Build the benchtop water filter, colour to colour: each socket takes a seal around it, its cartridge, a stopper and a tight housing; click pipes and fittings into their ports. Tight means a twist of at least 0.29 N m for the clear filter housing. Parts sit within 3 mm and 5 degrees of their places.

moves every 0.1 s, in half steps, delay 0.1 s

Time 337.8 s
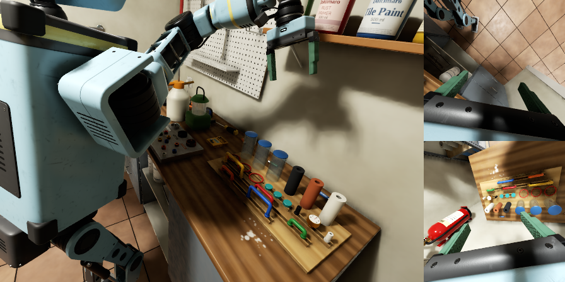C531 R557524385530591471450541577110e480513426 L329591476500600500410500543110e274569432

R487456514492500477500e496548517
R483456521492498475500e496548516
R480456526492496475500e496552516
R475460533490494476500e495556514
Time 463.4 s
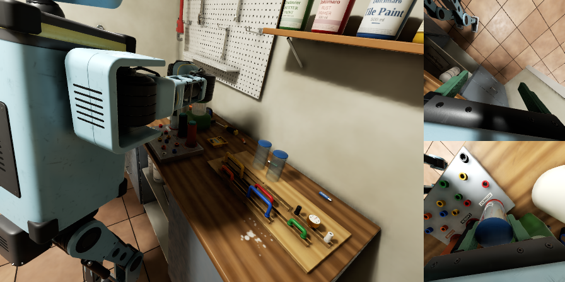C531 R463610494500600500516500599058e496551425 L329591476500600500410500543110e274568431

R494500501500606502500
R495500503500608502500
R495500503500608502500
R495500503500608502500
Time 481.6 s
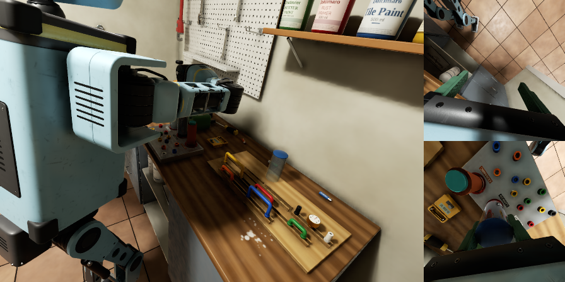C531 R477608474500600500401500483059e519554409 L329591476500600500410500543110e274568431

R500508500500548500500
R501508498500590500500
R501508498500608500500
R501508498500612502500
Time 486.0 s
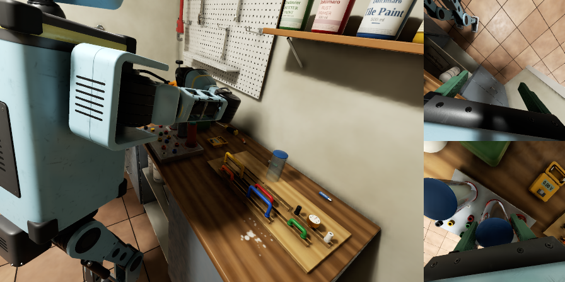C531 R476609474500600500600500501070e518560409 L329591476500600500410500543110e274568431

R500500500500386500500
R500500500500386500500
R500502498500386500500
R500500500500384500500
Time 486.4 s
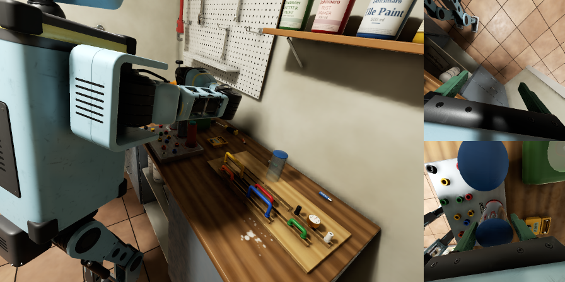C531 R476609474500600500563500578070e519558409 L329591476500600500410500543110e274568431

R500500502500386500500
R500500500500386498500
R500502498500386498500
R498500500500386500500
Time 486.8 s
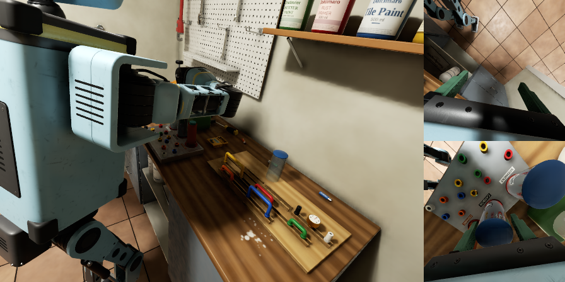C531 R476609474501600500481500598070e519556409 L329591476500600500410500543110e274568431

R500500500500384500500
R500500500500384500500
R500500500500386500500
R500500500500386498492
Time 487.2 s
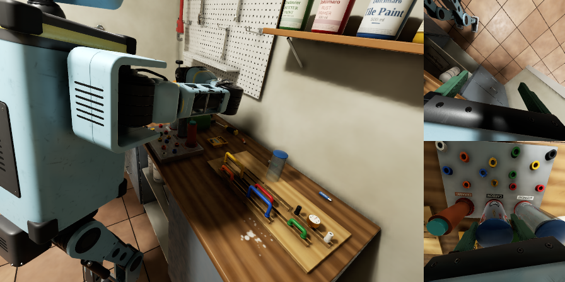C531 R476609474500600501412500547070e519554409 L329591476500600500410500543110e274568431

R500500500500386498500
R498500500500394500500
R500500500500434500500
R500500500500478500500
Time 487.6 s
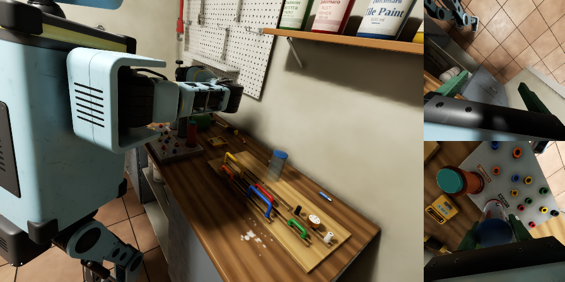C531 R476609474500600501405500467062e519552409 L329591476500600500410500543110e274568431

R500500500
hold
R500500500498508500493
R500502500498546500500
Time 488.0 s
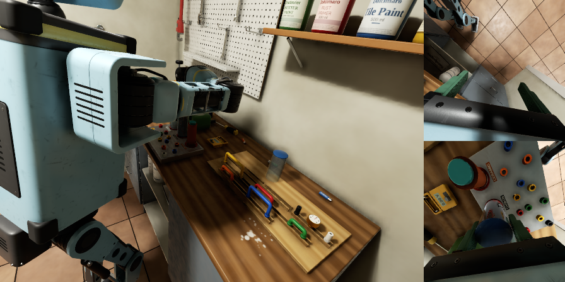C531 R476609474500600500406500467062e519552409 L329591476500600500410500543110e274568431

R500504500498588500500
R498504500498606500500
R498504500498608500500
R498504500500610500500
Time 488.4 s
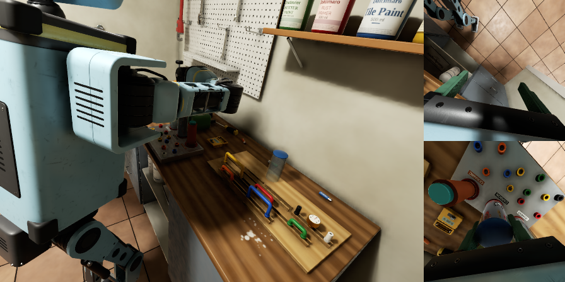C531 R476609474500600500408500540058e519554410 L329591476500600500410500543110e274568431

R498504500500610500500
R498504500500608500500
R498504500500608500500
R498504500500610500500
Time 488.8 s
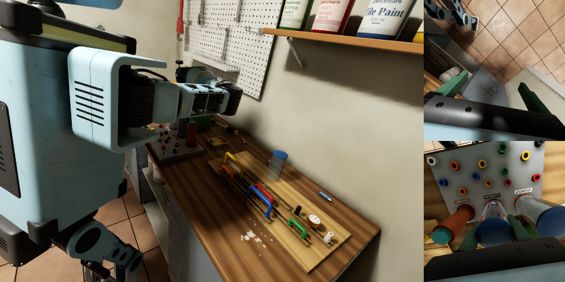C531 R476609474500600500458500591058e519556409 L329591476500600500410500543110e274568431

R498504500500610500500
R498504500500608500500
R498504500500608500500
R498504500500610500500
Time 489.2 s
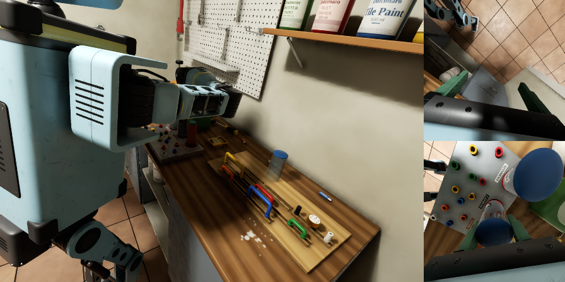C531 R476609474501600500539500592058e518558409 L329591476500600500410500543110e274568431

R498504500500608500500
R498504500500608500500
R498504500500610500500
R499504502500610500500
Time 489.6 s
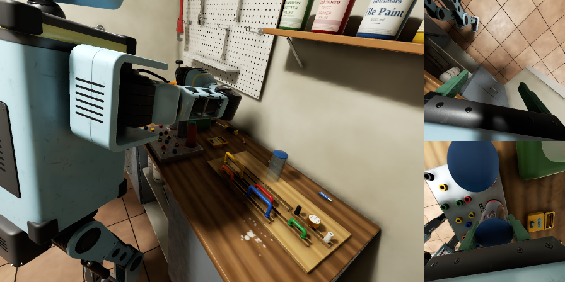C531 R476609474501600499594500534058e518560409 L329591476500600500410500543110e274568431

R499504502500610500500
R499504502500608500500
R499504502500608500500
R499504502500610500500
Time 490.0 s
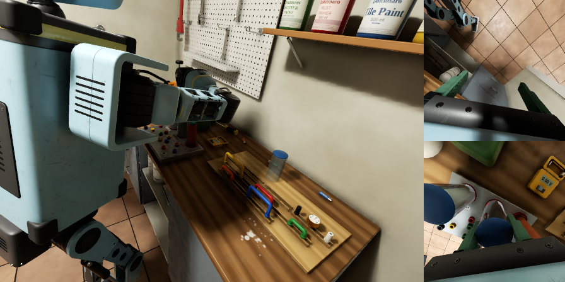C531 R476609474500600499589499454058e517563409 L329591476500600500410500543110e274568431

R500504502500610500500
R500504502500610500500
R500504502500610500500
R500504502500608500500
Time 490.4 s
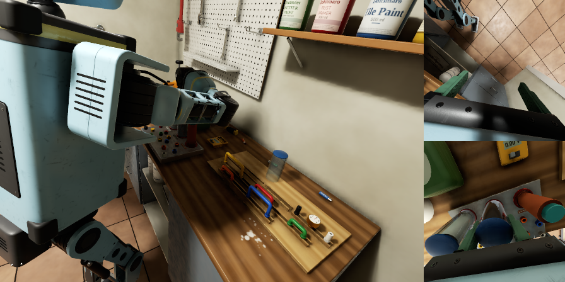C531 R476610474500600499515499401058e516566409 L329591476500600500410500543110e274568431

R500504500500608500500
R500504500500610500500
R500504500500602500500
R500504500500562500500
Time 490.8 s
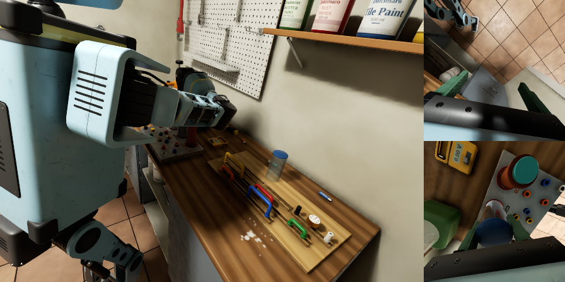C531 R476610474500600499440500420058e514570409 L329591476500600500410500543110e274568431

R500504500500524500500
hold
hold
R500502500500496500512
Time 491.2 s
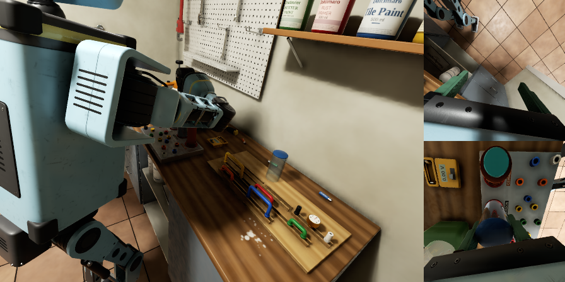C531 R476610474500600500432500427058e514570409 L329591476500600500410500543110e274568431

R500502500500486500500
R500500500500452500500
R500498500500418500500
R500500500500400500500
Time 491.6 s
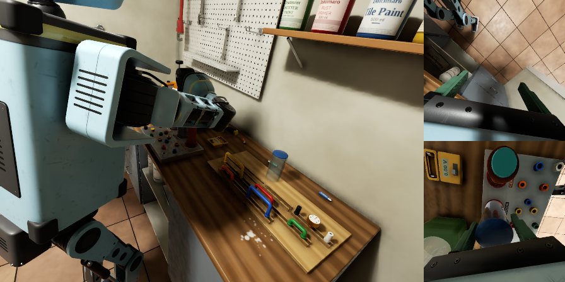C531 R476610474500600499453499412070e515568409 L329591476500600500410500543110e274568431

R500500502500394500500
R500500500500392500500
R500500500500392500500
R500500500500392500500
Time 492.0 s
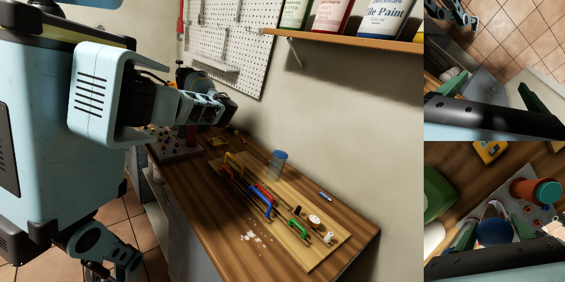C531 R476610474500600499532499405070e516565409 L329591476500600500410500543110e274568431

R500500500500392500500
R500500500500390500500
R500500500500390500500
R500500500500390500500
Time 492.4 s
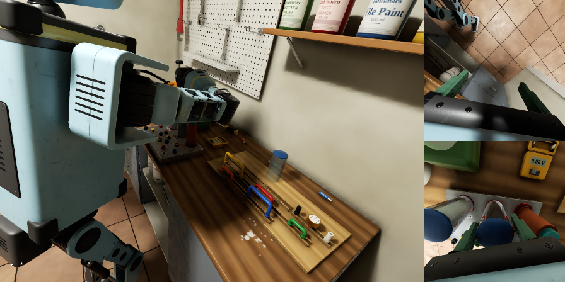C531 R476610474501600499595499470070e517562409 L329591476500600500410500543110e274568431

R500500500500392500500
R500500500500392500500
R500500500500392500500
R500500500498392500500
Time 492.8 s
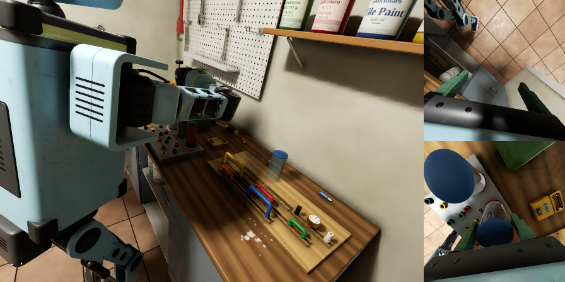C531 R476610474501600500591499541070e518559409 L329591476500600500410500543110e274568431

R500500500498392500500
R500500500500390502500
R500500500500390502500
R500500500500392500500
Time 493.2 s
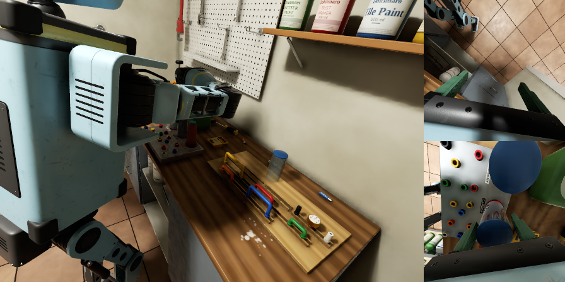C531 R476610474500600500531500595070e519557409 L329591476500600500410500543110e274568431

R500500500500392500500
R500500500500392500500
R500500500500390500500
R500500500500392500500
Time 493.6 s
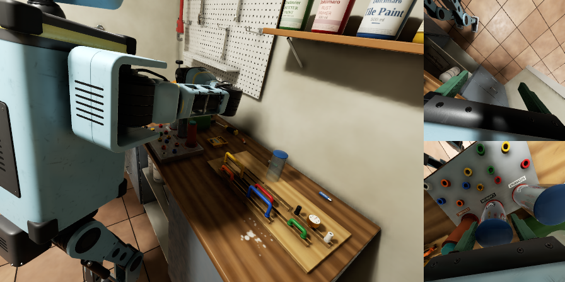C531 R476610474500600500451500587070e519555409 L329591476500600500410500543110e274568431

R500500500500392500500
R500500500500390500500
R500500500500392500492
R500500500500392500500
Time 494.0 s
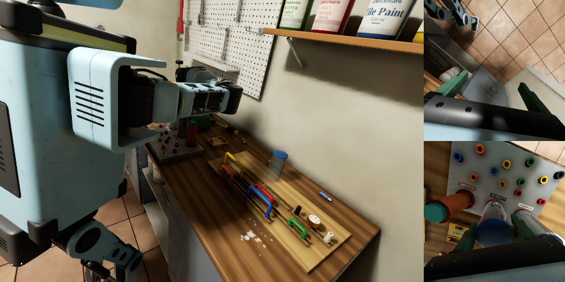C531 R476610474500600500403500522070e519553410 L329591476500600500410500543110e274568431

R500500500498398500500
R500500500498436500500
R498500500500478500500
hold
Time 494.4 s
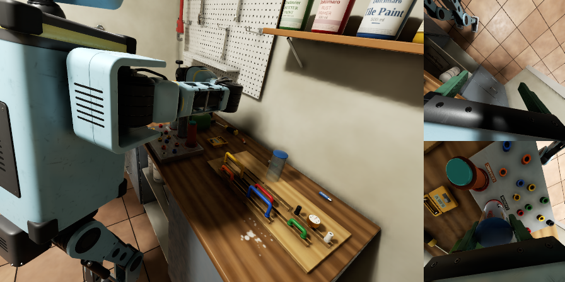C531 R476610474500600499407499464062e519553410 L329591476500600500410500543110e274568431

hold
R500500500500548500493
R500500500500594500500
R500502498500608500500
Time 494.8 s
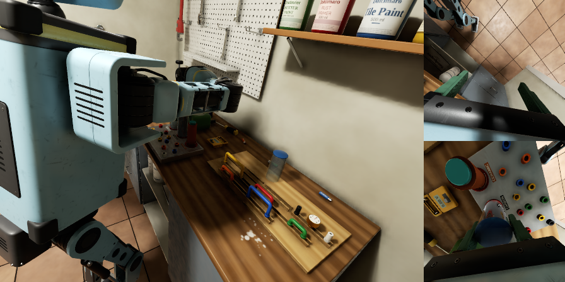C531 R476610474500600499401500488059e519553410 L329591476500600500410500543110e274568431

R498502499500608500500
R498502499500608500495
R498502499500608500500
R498502499500608500500
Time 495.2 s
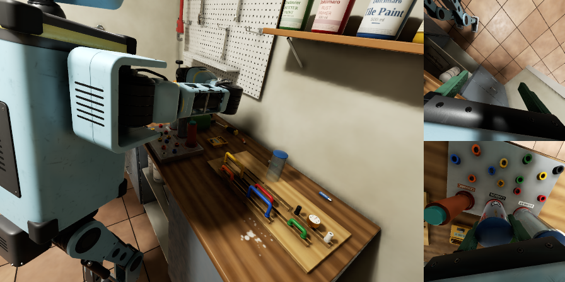C531 R477610474500600500424500565059e519555409 L329591476500600500410500543110e274568431

R498502499500608500500
R496502499500608500500
R496502501500608500500
R496502501500608500500
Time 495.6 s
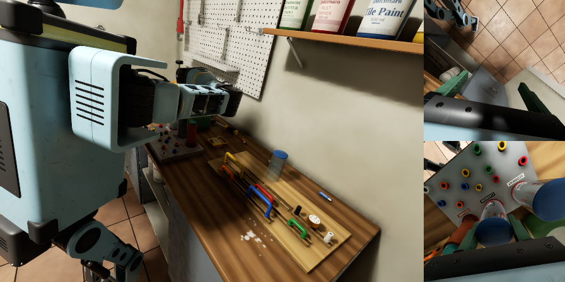C531 R477610474500600500496500600059e519557409 L329591476500600500410500543110e274568431

R496502501500608500500
R496502501500608500500
R497502503500608500500
R497502503500610500500
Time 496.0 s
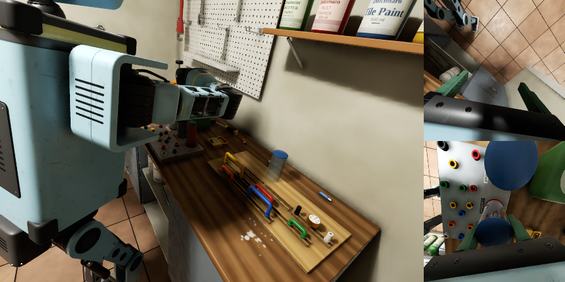C531 R477610474500600500571500571059e518559409 L329591476500600500410500543110e274568431

R497502503500608500500
R499502502500608500500
R499502502500610500500
R499502504500608500500
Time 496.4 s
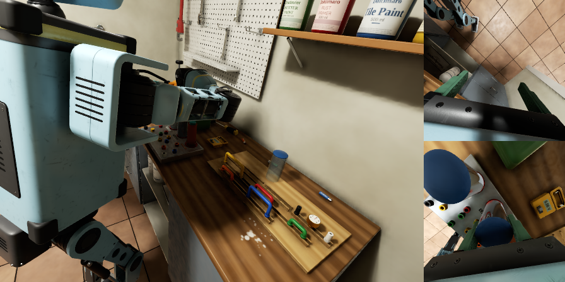C531 R476610474500600500599499485059e518561409 L329591476500600500410500543110e274568431

R499502504500608500500
R501502504500610500500
R501502504500610500500
R500502502500608500500
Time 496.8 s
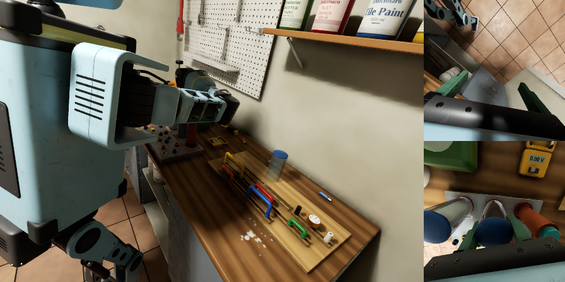C531 R476610474500600499564499423059e517564409 L329591476500600500410500543110e274568431

R500502502500608500500
R502502501500608500500
R502502501500610500500
R502502501500610500500
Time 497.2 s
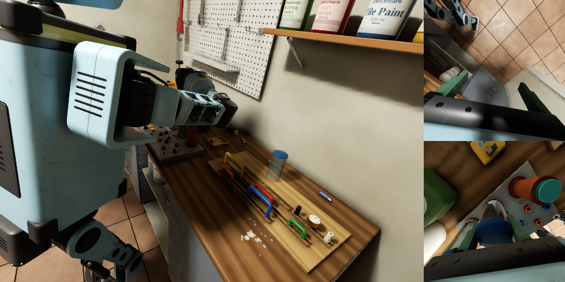C531 R476610474500600499477499403059e515568409 L329591476500600500410500543110e274568431

R502502500500600500500
R502502500500562500500
R502502500500522500500
hold
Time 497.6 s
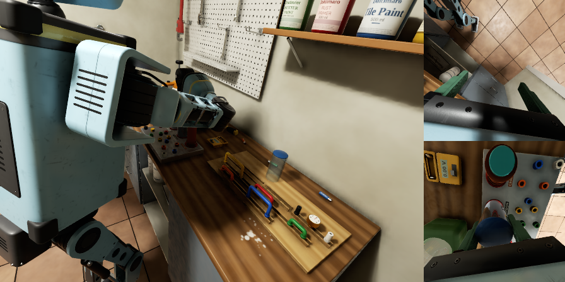C531 R476610474500600499434500425059e514570409 L329591476500600500410500543110e274568431

hold
R502502500500494500511
R502502500500484500500
R502502500500452500500
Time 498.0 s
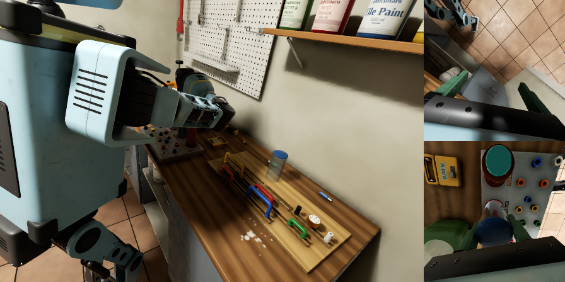C531 R476610474500600499436500423066e514570409 L329591476500600500410500543110e274568431

R500500500500416500500
R498498500500398500500
R500498500502394500500
R500500500500390500500
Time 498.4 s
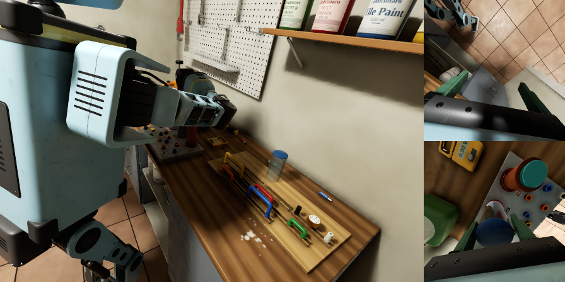C531 R476610474501600499494499400070e516567409 L329591476500600500410500543110e274568431

R500500500500390500500
R498500500500390500500
R500500500500390500500
R500498500500390500500
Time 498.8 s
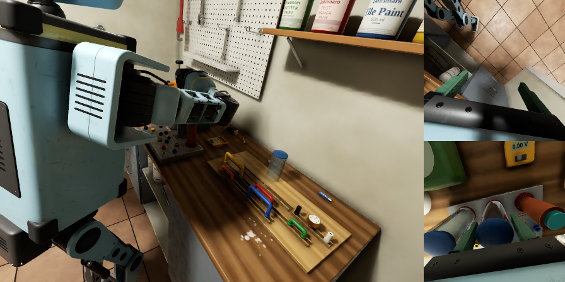C531 R476610474501600500571499429070e517563409 L329591476500600500410500543110e274568431

R500500500500390500500
R500500500502390500500
R500500500500390500500
R500500500500392500500
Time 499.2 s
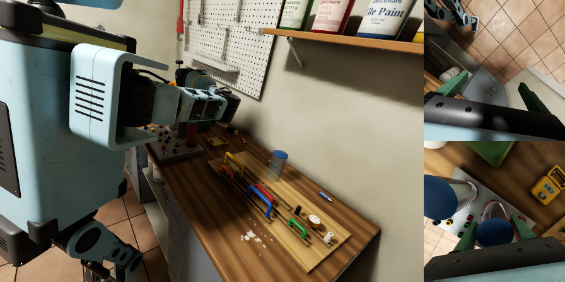C531 R476610474500600501600500506070e518560409 L329591476500600500410500543110e274568431

R500500500500392500500
R500500500500390500500
R500500500500390500492
R500500500500390500500
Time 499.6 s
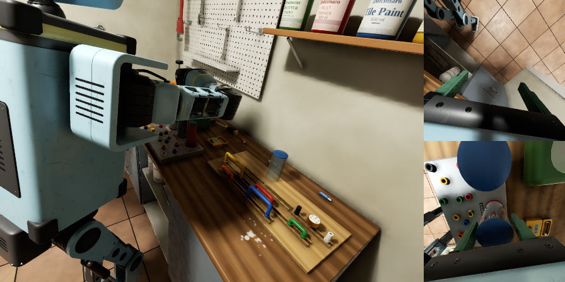C531 R476610474500600500562500578070e519558409 L329591476500600500410500543110e274568431

R500500500500398500500
R500500500500436500500
hold
hold
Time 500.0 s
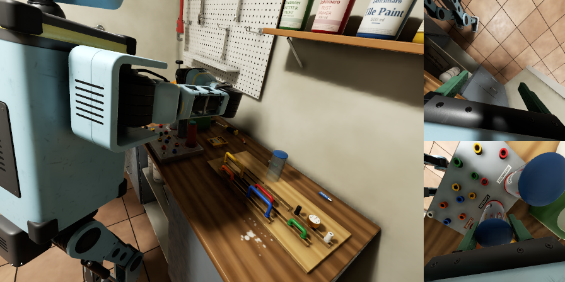C531 R476610474500600500507500600062e519557409 L329591476500600500410500543110e274568431

hold
hold
hold
R498500500500546500493
R499500502500594500500
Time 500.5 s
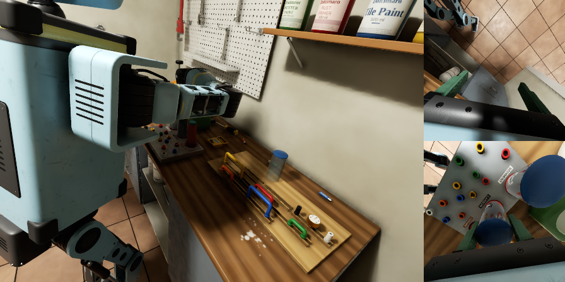C531 R476610474500600500522500598058e519557409 L329591476500600500410500543110e274568431

R499500502502608501500
R499500502502610501500
R498500500500610500500
R498500500500610500500
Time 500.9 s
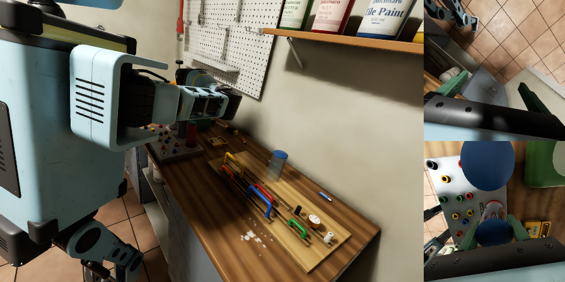C531 R476610474500600501592500540058e518559409 L329591476500600500410500543110e274568431

R498500500500610500500
R498500500500606500500
R496500501500588502500
R496500501500570502500
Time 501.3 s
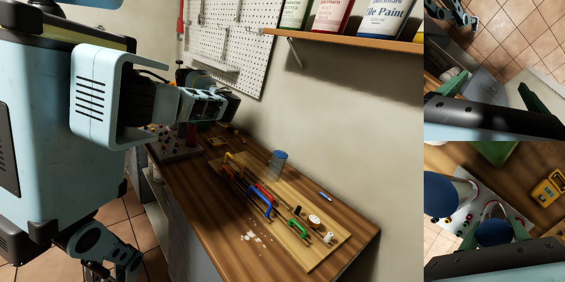C531 R476611474501600500597499475058e518562409 L329591476500600500410500543110e274568431

R496500501500562502500
R496500501500560502500
R496500501500562502500
R498500500500496500505
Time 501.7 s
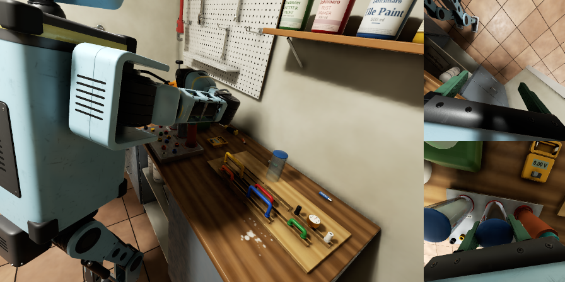C531 R476611474500600500576500435059e517563409 L329591476500600500410500543110e274568431

hold
hold
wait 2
R500500502500508500500
R500500502500518500500
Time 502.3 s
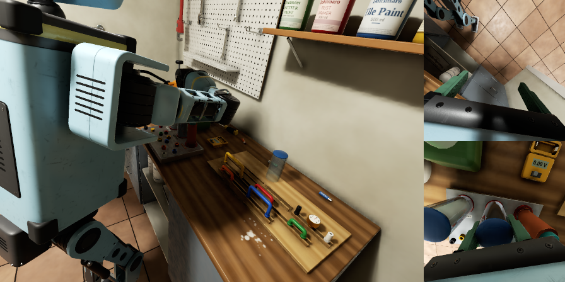C531 R476611474501600500583500444059e517563409 L329591476500600500410500543110e274568431

R500500500500520500500
hold
R498500500
hold
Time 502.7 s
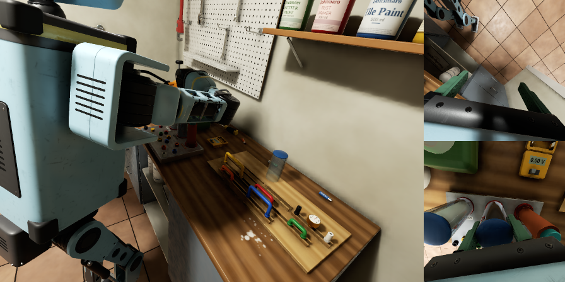C531 R477611474501600500579500438059e517563409 L329591476500600500410500543110e274568431

R498500500500504500518
R500500500500500500500
R500498502500496500500
R500484502
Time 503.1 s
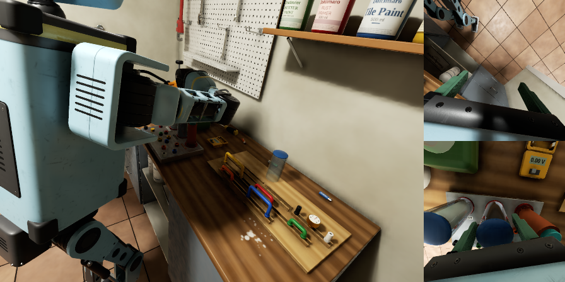C531 R476610475501600500580500440077e517563409 L329591476500600500410500543110e274568431

R500464500
R500444498
R503436497e507458504
R511450493500498500500e516454496
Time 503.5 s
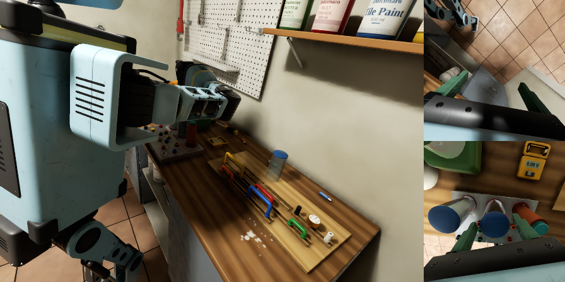C531 R477600474501600501580500440077e518557410 L329591476500600500410500543110e274568431

R523468486500496500500
R540482477500496500500
R554488468500494500500
R575496454500492500500
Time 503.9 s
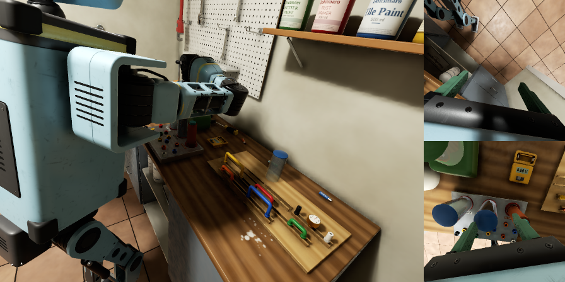C531 R485594470501600501582500443077e525553404 L329591476500600500410500543110e274568431

R595504443500490500500
R605506436498488500500
R607506435498488500500
R605506436500490500500
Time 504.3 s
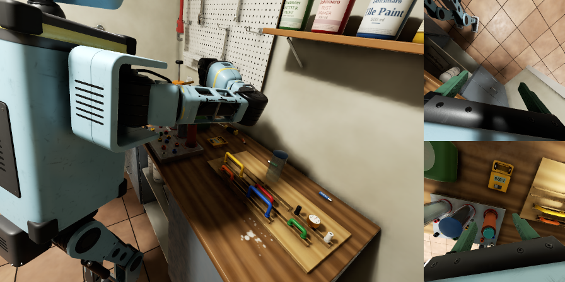C531 R507595456500600500586500450077e537553385 L329591476501600500410500543110e274568431

R605506436500490500500
R605504436500488500500
R605504436500488498500
R605506436498490499500
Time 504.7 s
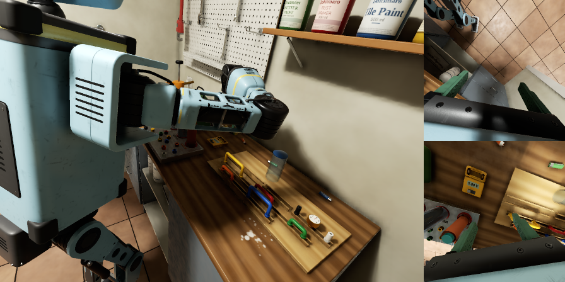C531 R531596442500600501590500457077e544552366 L329591476501600500410500543110e274568431

R605506436498490500500
R605506436500488500500
R605506436500488500500
R605506436500488498500e503484448
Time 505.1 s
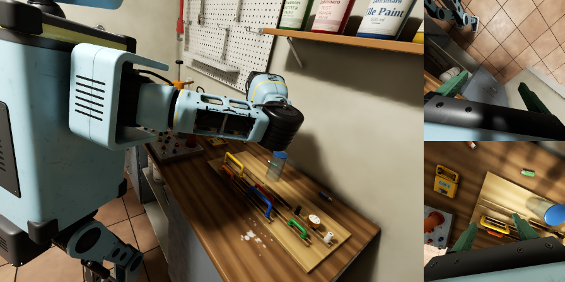C531 R554598428500600500594500465077e546550351 L329591476501600500410500543110e274568431

R604504438500488498500
R600504439500490500500
R591504446500490500500
R568504458500492498500
